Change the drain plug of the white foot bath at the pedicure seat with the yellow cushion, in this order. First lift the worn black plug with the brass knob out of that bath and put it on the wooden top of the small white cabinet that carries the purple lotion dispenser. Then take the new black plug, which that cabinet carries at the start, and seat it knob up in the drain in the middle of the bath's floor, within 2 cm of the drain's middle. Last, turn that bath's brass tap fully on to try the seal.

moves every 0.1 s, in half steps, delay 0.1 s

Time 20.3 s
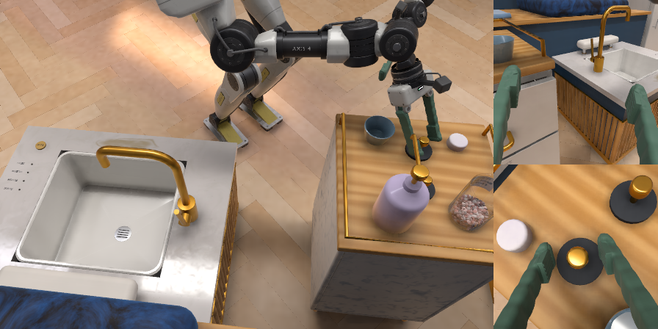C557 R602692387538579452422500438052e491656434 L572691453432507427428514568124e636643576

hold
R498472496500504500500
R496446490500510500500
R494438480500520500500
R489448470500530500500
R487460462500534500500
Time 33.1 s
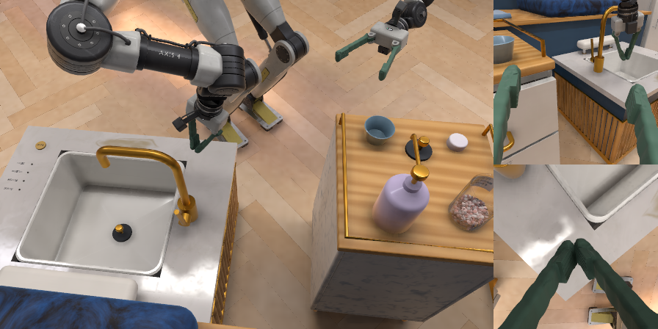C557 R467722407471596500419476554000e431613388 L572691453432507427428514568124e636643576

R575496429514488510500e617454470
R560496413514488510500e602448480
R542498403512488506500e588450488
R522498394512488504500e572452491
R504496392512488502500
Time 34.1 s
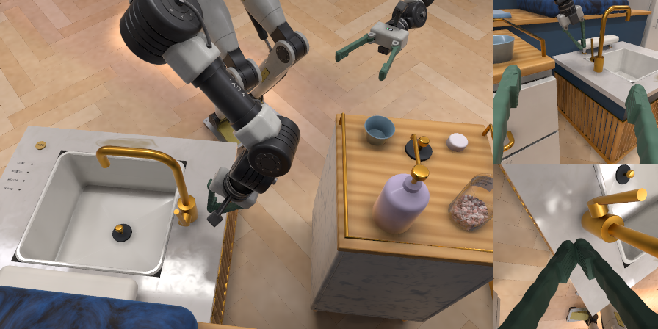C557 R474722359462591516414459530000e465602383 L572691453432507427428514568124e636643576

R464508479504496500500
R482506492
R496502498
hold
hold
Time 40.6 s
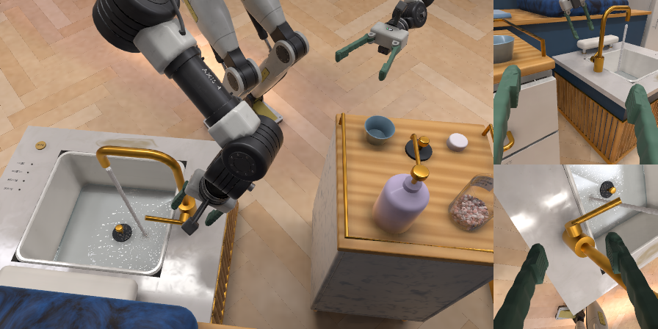C557 R466708353461591517414458528070e457593381 L572691453432507427428514568124e636642576

hold
hold
hold
hold
hold
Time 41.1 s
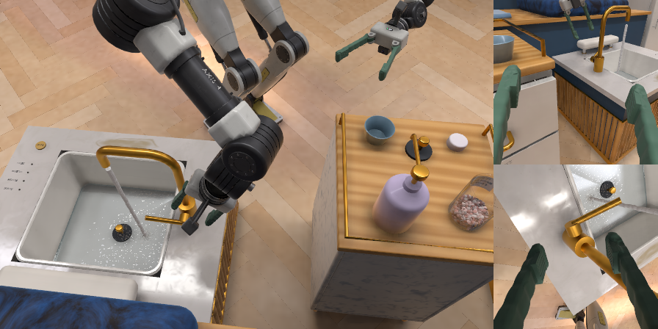C557 R466708353461591517414458528070e457593381 L572691453432507427428514568124e636642576

done
